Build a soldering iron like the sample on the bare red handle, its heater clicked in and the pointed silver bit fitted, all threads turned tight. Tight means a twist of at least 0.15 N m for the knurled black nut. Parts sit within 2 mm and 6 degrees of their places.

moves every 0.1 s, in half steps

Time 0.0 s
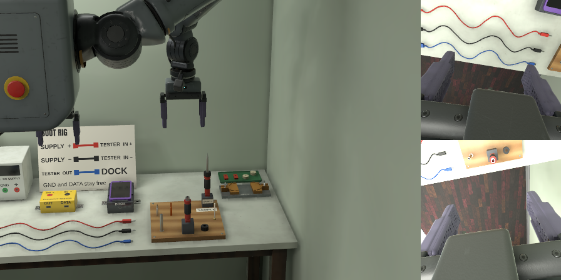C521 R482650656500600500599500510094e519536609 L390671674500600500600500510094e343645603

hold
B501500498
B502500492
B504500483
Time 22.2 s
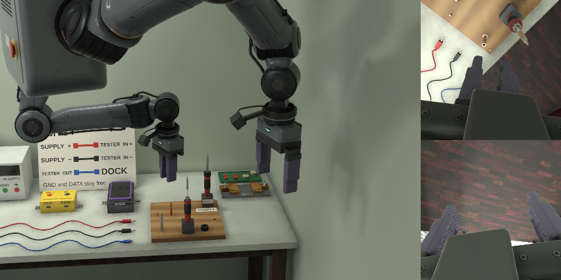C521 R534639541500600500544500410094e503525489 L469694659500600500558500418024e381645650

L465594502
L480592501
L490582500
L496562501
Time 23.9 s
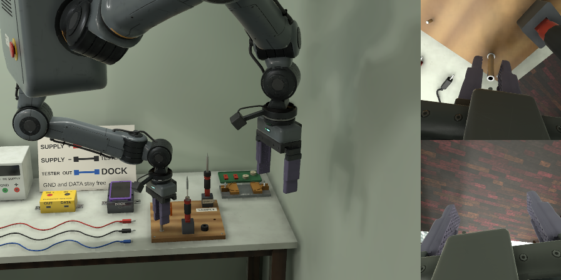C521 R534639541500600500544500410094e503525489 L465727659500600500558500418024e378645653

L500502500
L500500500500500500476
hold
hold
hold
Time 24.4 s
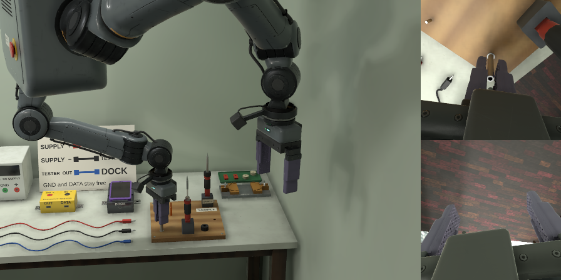C521 R534639541500600500544500410094e503525489 L465727659500600500558500418008e379645653

hold
hold
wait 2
L500488500
L502470500
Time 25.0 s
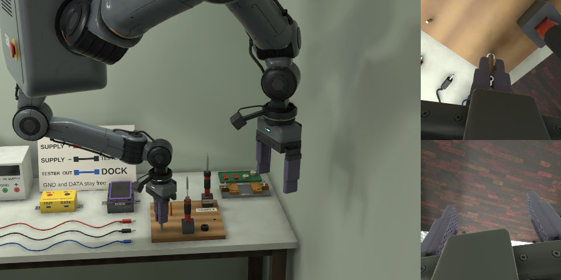C521 R534639541500600500544500410094e503525489 L465726659500600500558500418008e378645653

L502446500
L506424499
L513410498
L518404499
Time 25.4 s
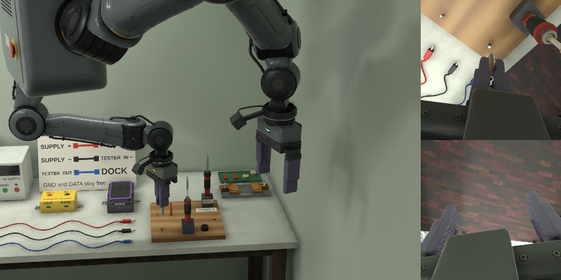C521 R534639541500600500544500410094e503525489 L466711659500600500558500418008e376645652

L524402500
L531404499
L539406498e548508490
L545412498
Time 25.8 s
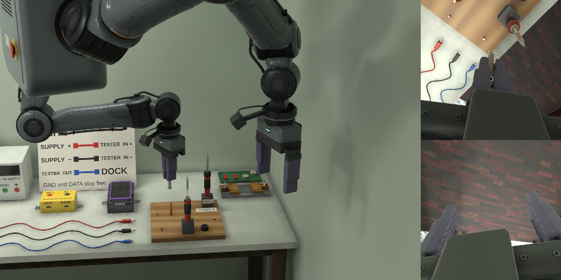C521 R534639541500600500544500410094e503525489 L473689659500600500558500418008e383646650

L551430499
L551452499
L539478498
L525496498
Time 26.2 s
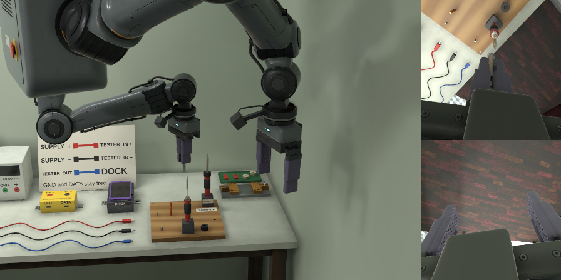C521 R534639541500600500544500410094e503525489 L483678658500600500558500418008e396646650

L512502500
L504502501
hold
hold
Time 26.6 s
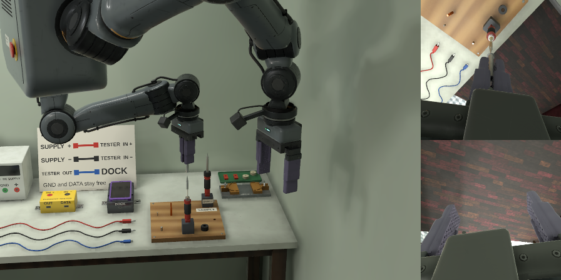C521 R534639541500600500544500410094e503525489 L484678658500600500558500418008e397646650

L500514500
L500530500
L498536500
L500534500
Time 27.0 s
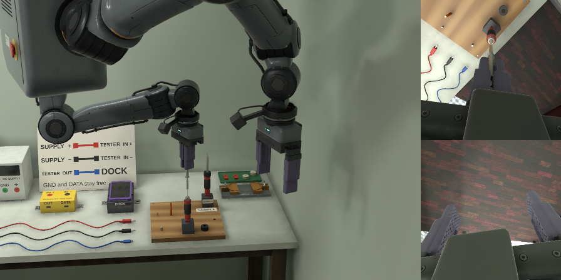C521 R534639541500600500544500410094e503525489 L484684658500600500558500418008e396646651

L500538500
L500546500
L500550500
L500546500
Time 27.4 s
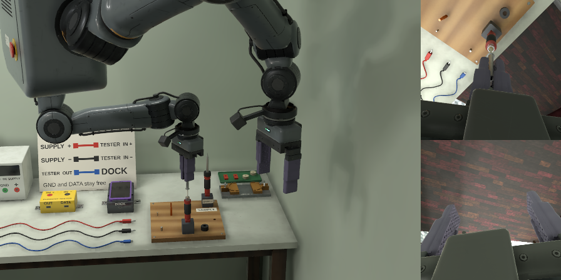C521 R534639541500600500544500410094e503525489 L484693658500600500558500418008e395646652

L500534500
L500522500
L500510500
hold
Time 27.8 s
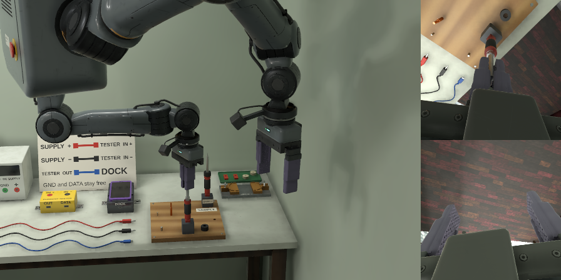C521 R534639541500600500544500410094e503525489 L485699658500600500558500418008e394646652

hold
L498502500500500500518
hold
hold
hold
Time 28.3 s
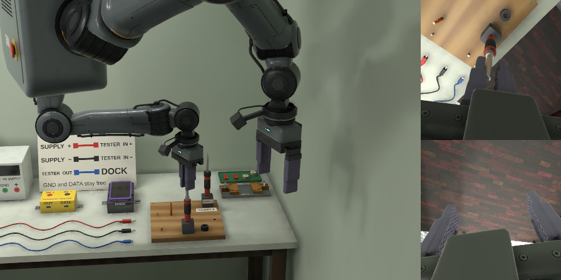C521 R534639541500600500544500410094e503525489 L484699658500600500558500418023e394646652

hold
hold
L502492500500500500512
L502478500
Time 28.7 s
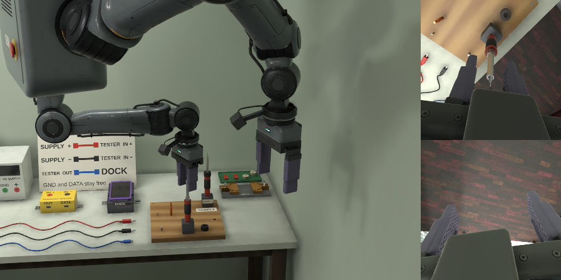C521 R534639541500600500544500410094e503525489 L484698658500600500558500418038e394646652

L502462500
L500450500
L506456503
L517476507500496502500
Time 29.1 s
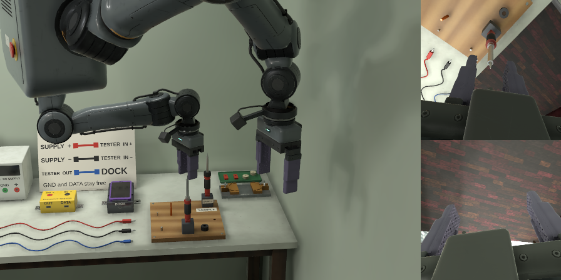C521 R534639541500600500544500410094e503525489 L485689659500600500558500418038e395646651

L532506514500492502500
L546540518499488504500
L547566520501484506500
L544578518501482506500
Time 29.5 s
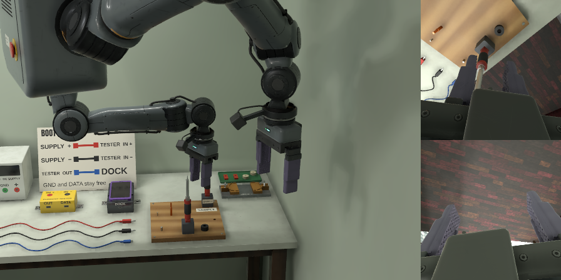C521 R534639541500600500544500410094e503525489 L495699663496600500566503425038e405646654

L534586512499480506500
L523592506495480505500
L514586500491484503500
L505572495490488500500
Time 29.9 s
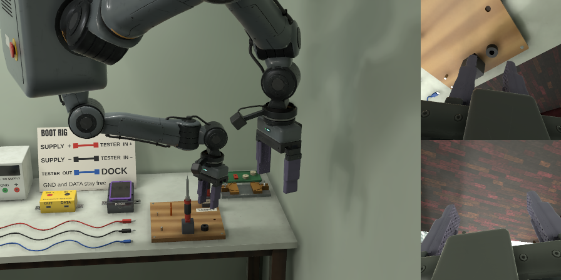C521 R534639541500600500544500410094e503525489 L499718664492600494575502434038e415644654

L499554494492492501500
L499536496
L500518500
L500506500
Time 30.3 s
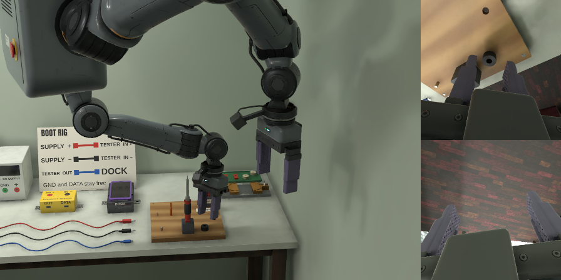C521 R534639541500600500544500410094e503525489 L499724663492599492577501436038e418643652

hold
hold
L498510500498500500500
L496522499
L496534497
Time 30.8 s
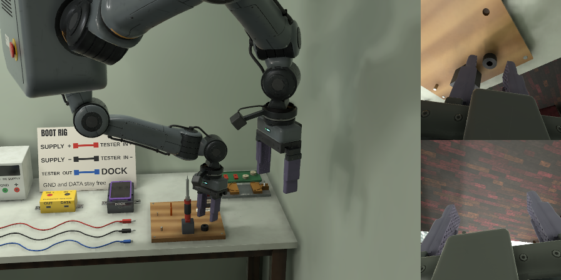C521 R534639541500600500544500410094e503525489 L499727663492599491577500436038e419643652

L498538498
L498530498
L498520498
L498510498
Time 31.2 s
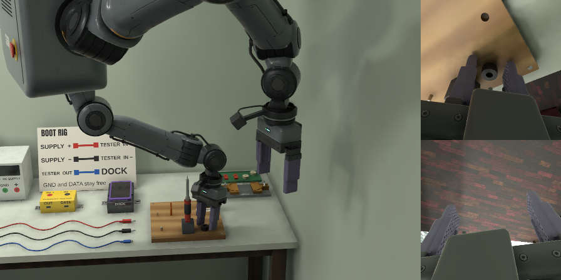C521 R534639541500600500544500410094e503525489 L498734662492599491577500436038e421642653

hold
hold
L500500500500500500462
hold
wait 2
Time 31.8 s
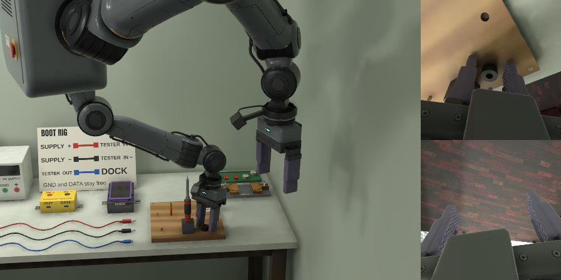C521 R534639541500600500544500410094e503525489 L498734662492599491577500436036e421642653

hold
hold
hold
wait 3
L502486502
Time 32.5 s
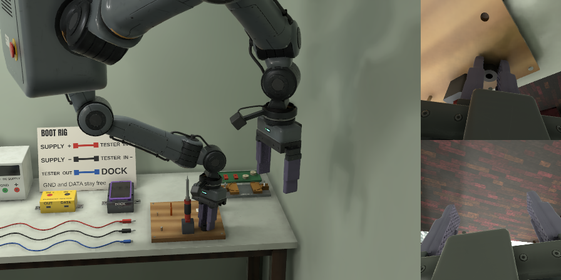C521 R534639541500600500544500410094e503525489 L498734662492599491577500436021e421642653

L504468503500502500500
L501444504502506500500
L501424506504510501500
L499410508508512501500
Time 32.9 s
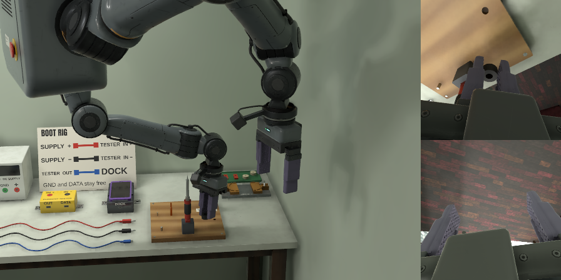C521 R534639540500600500544500410094e503525489 L499722663492599493574501433021e417643653

L495406507512514502500
L489404502508516503500
L484406499501516504500
L476408496500516502500
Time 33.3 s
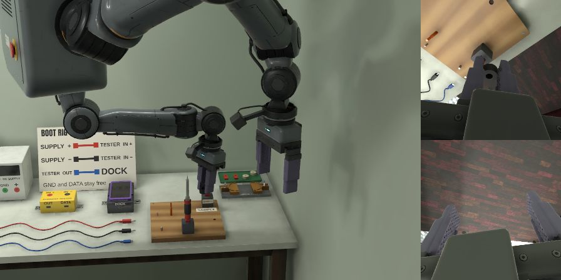C521 R534639541500600500544500410094e503525489 L497701664491600499566505425021e412644654

L469412493498516502500
L464430488491512503500e481502468
L466446488489508502500e484502461
L471468489492504501500
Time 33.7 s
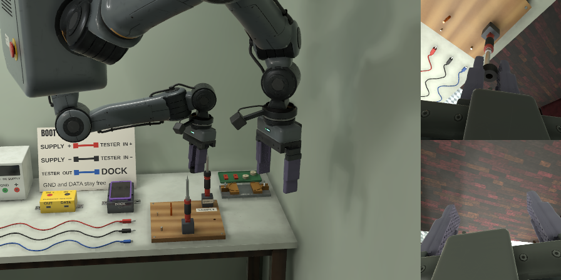C521 R534639541500600500544500410094e503525489 L490685661491599495559502419021e407645649

L479486494496502501500
hold
L498500500
L500500500
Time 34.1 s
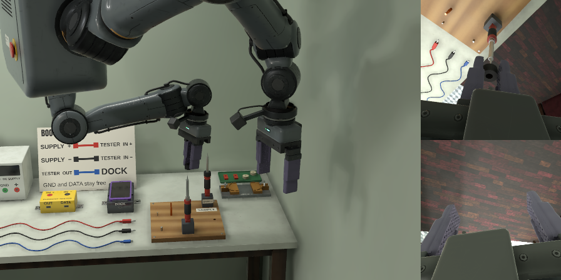C521 R534639541500600500544500410094e503525489 L487683661490599493558500418021e405645647

hold
L498502500
L497512495
L493526493
L495538493
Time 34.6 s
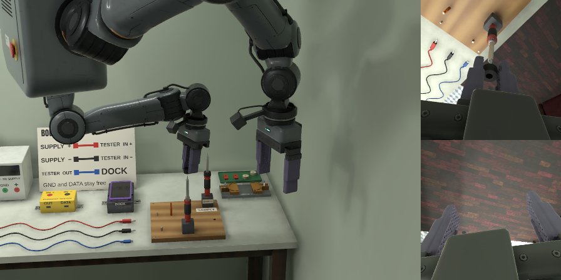C521 R534639541500600500544500410094e503525489 L486687660490599493558501418021e404646647

L498542498
L500534500
L500522500500498498500
L498514500500486498500
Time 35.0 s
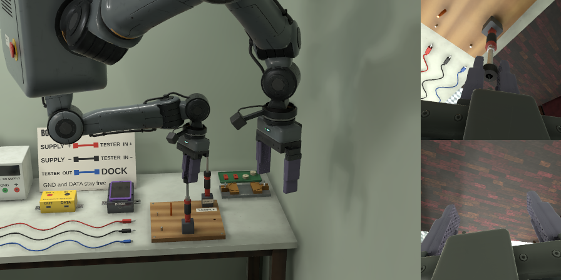C521 R534639541500600500544500410094e503525489 L486694659491599493559500420021e402646648

L498508502500470500500
L497504504500464500500
L500504502500464500500
L498506502500464500500
